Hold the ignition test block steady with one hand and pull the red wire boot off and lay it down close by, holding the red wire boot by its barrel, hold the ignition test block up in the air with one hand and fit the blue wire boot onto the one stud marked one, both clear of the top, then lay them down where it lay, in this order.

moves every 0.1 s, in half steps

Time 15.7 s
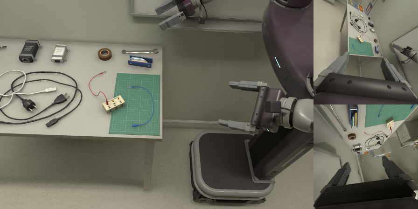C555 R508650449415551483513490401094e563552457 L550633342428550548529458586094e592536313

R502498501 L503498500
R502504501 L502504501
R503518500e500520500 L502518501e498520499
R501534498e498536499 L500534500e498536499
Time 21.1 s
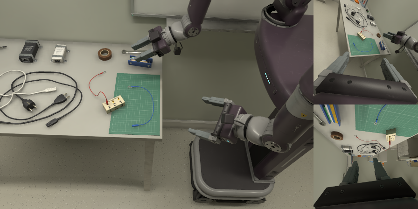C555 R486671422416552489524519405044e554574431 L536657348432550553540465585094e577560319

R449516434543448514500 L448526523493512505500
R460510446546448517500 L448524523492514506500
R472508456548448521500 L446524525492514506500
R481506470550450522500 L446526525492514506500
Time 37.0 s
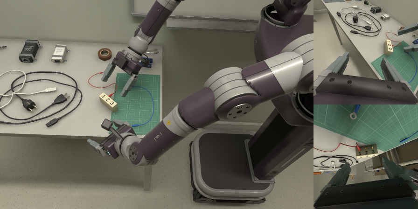C555 R466691396450567445574500433094e536595432 L462686347440557556568500573094e541601326

R495528482
R491538476
R490540478
R492536482500502500500
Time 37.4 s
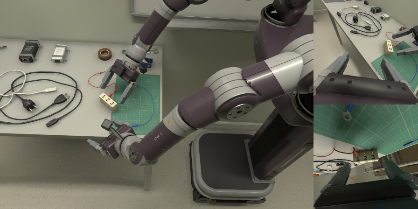C555 R464699392451567444575500433094e535604430 L462686347440558556568500573094e541600326

R493528486
R494520489
R495518493
R497510497
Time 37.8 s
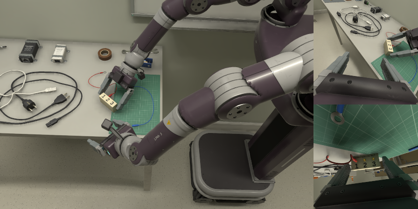C555 R463704389450567445574500433094e535611428 L462686347440557556568500573094e541600326

hold
hold
R504498501500500500460
R504498501500500500460
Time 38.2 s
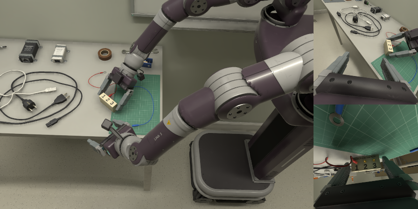C555 R462705389450567445574500433089e535612428 L462686347440557556568500573094e541600326

R503498500500500500460
R502498501500500500490
R502498501500500500490
R503498503502500501490
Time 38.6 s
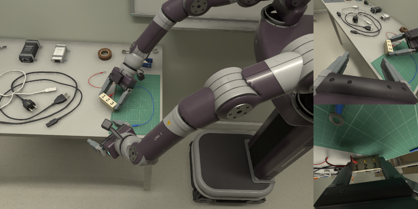C555 R462705389450567445574499433080e535612428 L462686347440557556568500573094e541601326

hold
hold
hold
hold
R503476500
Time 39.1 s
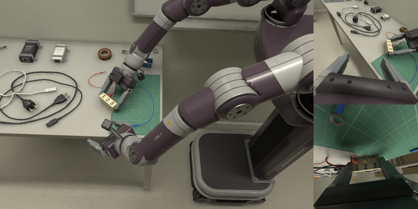C555 R462705389450567445574500433080e535612428 L462686347440557556568500573094e541601326

R504454501503498500500
R507442501511492502500
R514452499521484503500
R515470498527478503500
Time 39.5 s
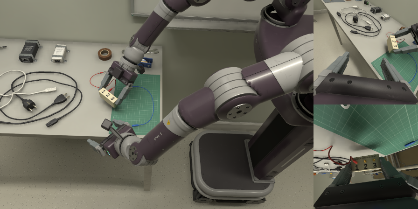C555 R464696389452571448578506437079e535601427 L462686347440557556568500573094e541600326

R515486498531478501500
R516496500531478501500
R514498502531478504500
R516498500531476504500
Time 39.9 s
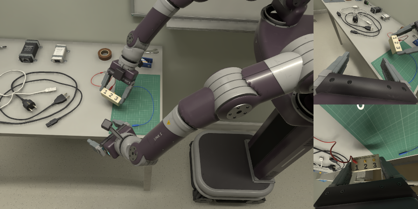C555 R466695389460581458587519454079e536596423 L462686347440557556568500573094e541601326

R516498500533478502500
R516498500533478502500
R514500502533478502500
R516500503530478502500
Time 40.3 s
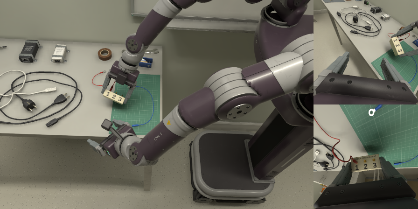C555 R469695389464589471592529475079e537594419 L462686347440557556568500573094e541600326

R516500503530478502500
R516498500533478502500
R517498502533478502500
R514498502533478502500
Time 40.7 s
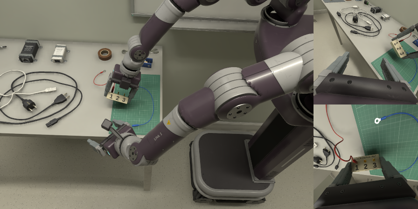C555 R472696389467593486594533497079e539592413 L462686347440557556568500573094e541600326

R513498503533478502500
R513498503533478502500
R513496503531478504500
R514496502531478504500
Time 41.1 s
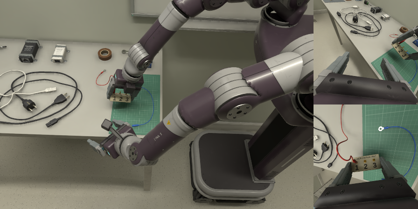C555 R474696390467594500593533517079e541593408 L462686347440557556568500573094e541600326

R514496502533478502500
R513498503533478502500
R513498503533478502500
R513496503531478501500
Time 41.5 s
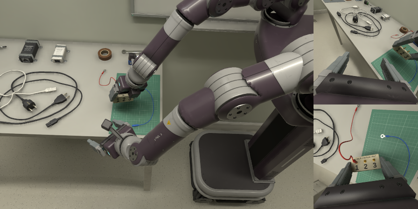C555 R476695390463591518587527542079e543594403 L462686347440557556568500573094e541600326

R513496501531478501500
R513496501531478504500
R513496501531478504500
R511496502531478504500
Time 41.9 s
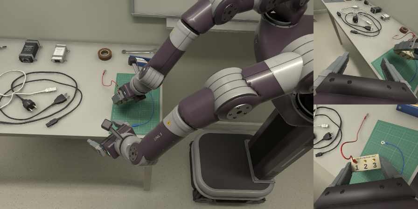C555 R478695390458585531578516560079e545596397 L462686347440557556568500573094e541600326

R511500502533478502500
R511514502530478502500
R510530501524482503500
R507540501514490502500
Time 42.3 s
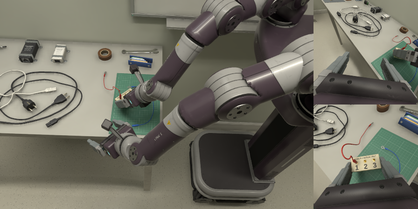C555 R480698390452577542568503574079e548603393 L462686347440557556568500573094e541601326

R504540501
R503524503502498501500
R503508503
hold
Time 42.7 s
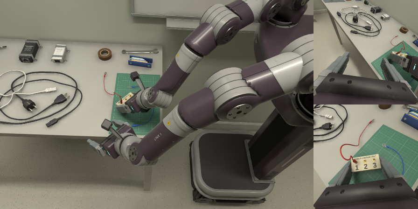C555 R480704390450575543566501575079e548609392 L462686347440557556568500573094e541600326

hold
hold
hold
hold
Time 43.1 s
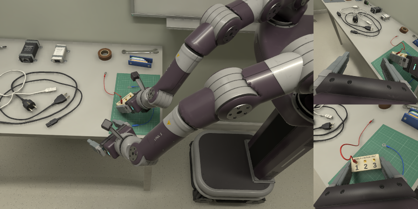C555 R480704390450575543566501575079e548609392 L462686347440557556568500573094e541601326

R500496503
hold
hold
hold
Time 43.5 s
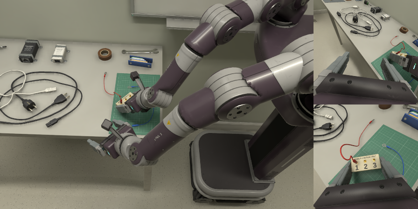C555 R480704390450575543566501575079e548609392 L462686347440557556568500573094e541601326

R503500503
R503502503
R502506501
R502506501
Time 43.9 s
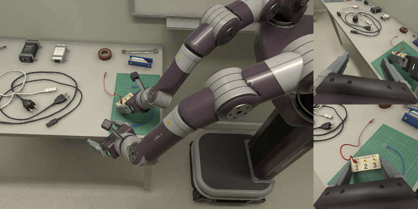C555 R480705390450575543566501575079e548610392 L462686347440557556568500573094e541601326

R502506501
R502506501
R503508503
R503496503
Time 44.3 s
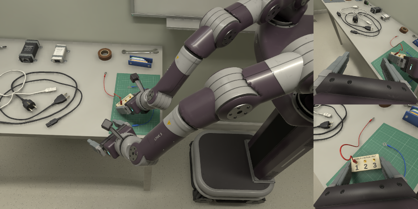C555 R480706390450575543566500575079e548612392 L462686347440557556568500573094e541601326

hold
hold
hold
hold
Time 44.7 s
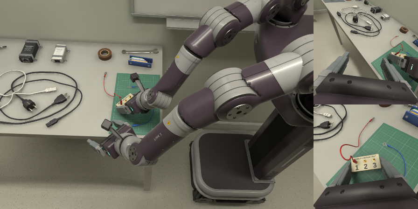C555 R480706390450575543566501575079e548611393 L462686347440557556568500573094e541601326

hold
hold
R502498501
hold
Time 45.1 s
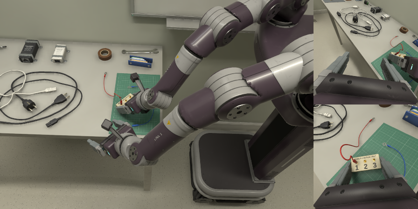C555 R480706390450575543566501575079e548611393 L462686347440557556568500573094e541601326

hold
hold
hold
hold
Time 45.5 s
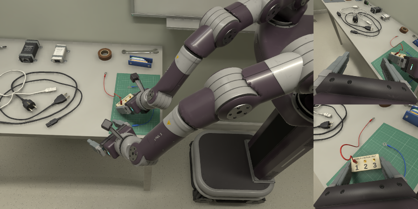C555 R480706390450575543566501575079e548611392 L462686347440557556568500573094e541601326

R503498503500500500515
hold
hold
hold
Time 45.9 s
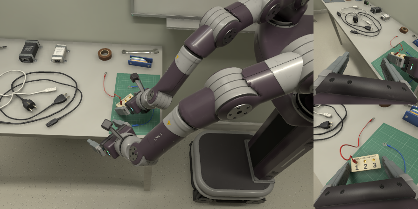C555 R480706390450575543566501575094e548611393 L462686347440557556568500573094e541601326

R503496500
R510482495
R520462486
R530442478
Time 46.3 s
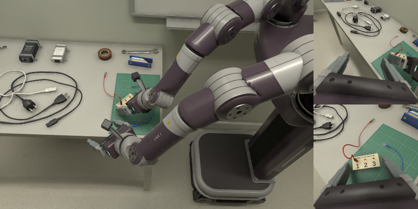C555 R481703389450575543566501575094e549607391 L462686347440557556568500573094e541601326

R535432475498500499460
R531436480498490496460
R522450487498480496460
R508472497497472495483
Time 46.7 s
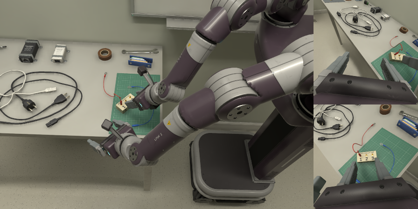C555 R487691384449576540562501579052e552592389 L462686347440557556568500573094e541601326

R500490503497466492500
R496498507497464492500
R495500509495462493500
R495500509495462493500
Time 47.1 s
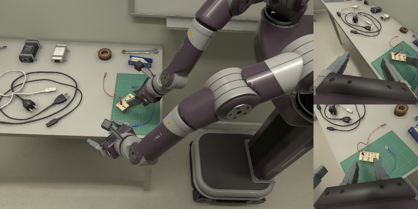C555 R486689385444580522538501593044e551585394 L462686347440557556568500573094e541601326

R498502509494464492500
R498502509494464492500
R495502509495464493500
R496502510495462493500
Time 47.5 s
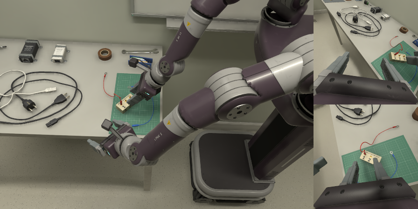C555 R485690386445583506516503599044e548582401 L462686347440557556568500573094e541601326

R498502509495462493500
R498502509495462493500
R495502509495464496500
R492502506494470498500
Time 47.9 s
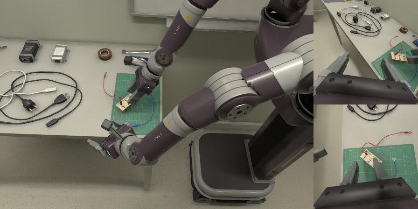C555 R483691387450586487486506599044e547582409 L462686347440557556568500573094e541601326

R496500507496476499500
R501498511499482502500
R505498510497484503500
R502502507495478503500 L506498508
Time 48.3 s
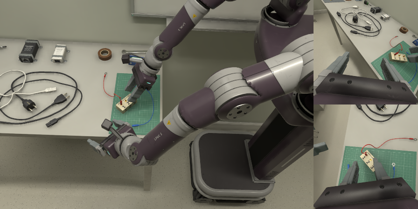C555 R482691389452585478471508595044e556592418 L462686347440557556568500573094e541601326

R498502509493470505500 L514502518
R495500509492466509500 L522504533
R495498509491466513500 L534506546
R495498509490466515500 L539506556
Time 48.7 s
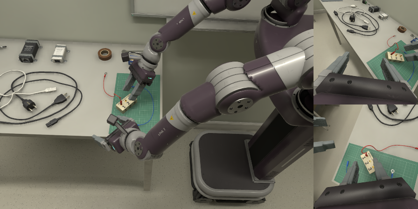C555 R482692390454581464450511586044e563604425 L466687353440557556568500573094e543599329

R493496508488466516500 L545510561
R492496509487466518500 L547510565
R494498510488466519500 L547510565
R494498510490468518500 L547510565
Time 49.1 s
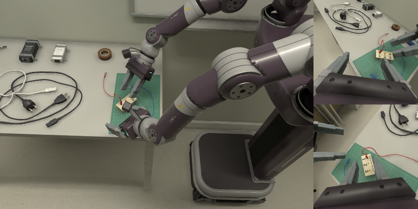C555 R480692391456573448432511573044e562610431 L474689364440557555568500573094e546596337

R495496509490468518500 L547512565
R496496510490468518500 L544510562
R496498510488468516500 L540508554
R496498510488468516500e466524523 L532506542
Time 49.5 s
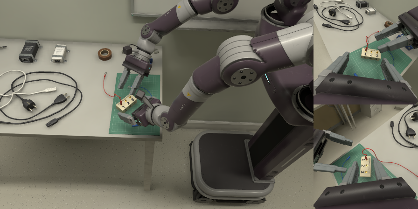C555 R479692393461564434416506554044e557615436 L483691377440558555568500573094e549596345

R498498509490470515500 L523504531
R499498507492478512500e476516516 L514502520
R502498504
hold
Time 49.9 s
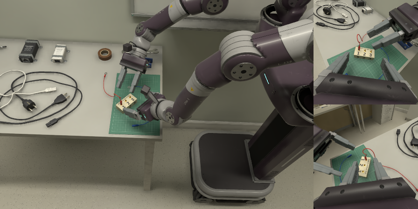C555 R478692395469556423407500538044e552618439 L487693383440558556568500573094e550596348

L503496500
L503498500
hold
hold
R503498497
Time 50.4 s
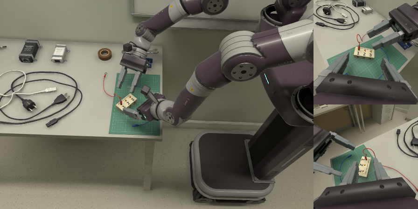C555 R478692395469556423407500538044e552618439 L487693383440557556568500573094e550596348

hold
hold
hold
L492508509
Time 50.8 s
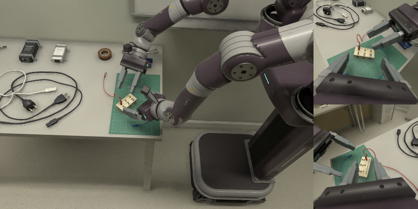C555 R478692394469556423407500538044e552618439 L487693383440557556568500573094e550596348

L480518517
L470528525500498500500
L466530526
L472530523
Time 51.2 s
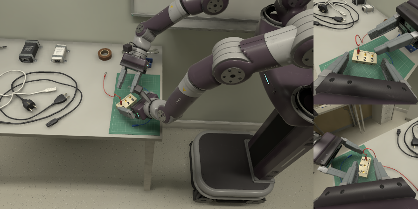C555 R478692395469556423408500538044e552618439 L480699388440557556568499573094e548603351

L480526517
L487522512499498502500
L492518509
L496510505
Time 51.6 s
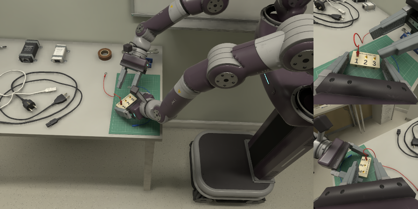C555 R478692395469556423408500538044e552618439 L477704391439557555567500574094e546610353

hold
hold
L501498498500500500460
L503498500500500500460
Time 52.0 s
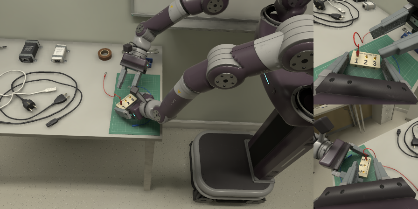C555 R478692395469556423407500538044e552618439 L477704391439558555567500574081e546610354

L503498500500500500460
L503498500500500500490
L501498498500500500490
L501498498500500500490
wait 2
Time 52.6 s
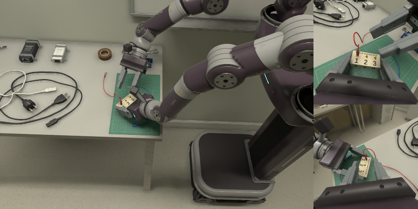C555 R478692395469556423407500538044e552618439 L477704391439558555567500574079e546611354

hold
hold
R496512483500498500477 L502500501
R489526467
R486532458500498500500 L501502498
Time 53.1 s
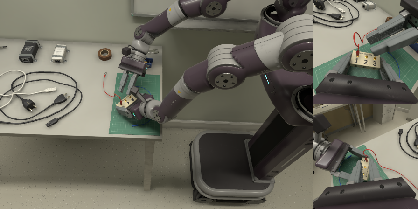C555 R477693392470556423407501537022e551621437 L477704391439558555567500574079e546611354

R486526461 L501502498
R489518467
R491512474
R495504485e471480491
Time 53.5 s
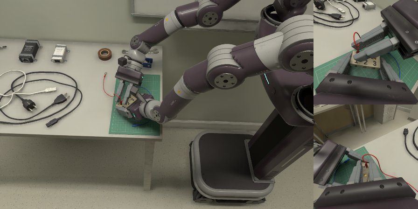C555 R474699384470556423407501536021e548627434 L477704391439557555567500574079e546611354

Re473472495
R501498498502500501500
R503500500
hold
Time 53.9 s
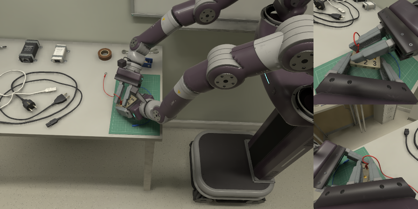C555 R474699383470556423407500536021e545623433 L477704391439557555567500574079e546611354

R502498501500500500479
hold
hold
R503498500
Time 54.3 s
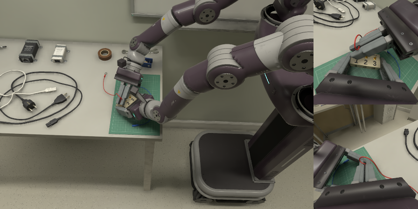C555 R474699384470556423407500536006e545624433 L477704391439557555567500574079e546611354

hold
hold
R503492500
R503486500
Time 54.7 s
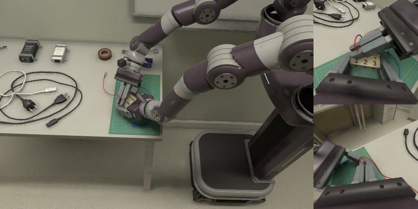C555 R474699384470556423407500536006e545623433 L477704391439557555567500574079e546611354

R503480500
R503476500
R503476500
R503484500
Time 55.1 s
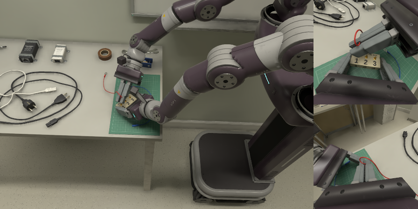C555 R474696384470556423407500536006e545620433 L477704391439557555567500574079e546611353

hold
hold
hold
hold
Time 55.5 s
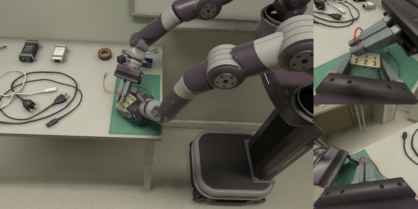C555 R474695384470556423407500536006e545619433 L477704391439557555567500574079e546611353

hold
hold
hold
hold
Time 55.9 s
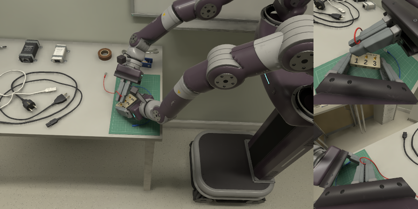C555 R474695384470556423407500536006e545619433 L477704391439557555567500574079e546611353

R499492510505506497500
R494488522512512492500
R489492530518518486500
R488500532522520484500
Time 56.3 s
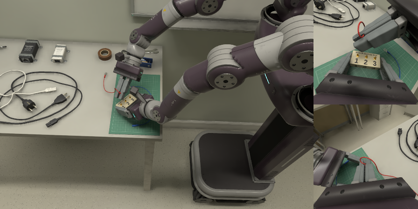C555 R473694386468561428409502542006e545614433 L477704391439557555567500574079e546611353

R487504533523520483500
R488506535524522484500
R488508538524522484500
R488510538524522484500
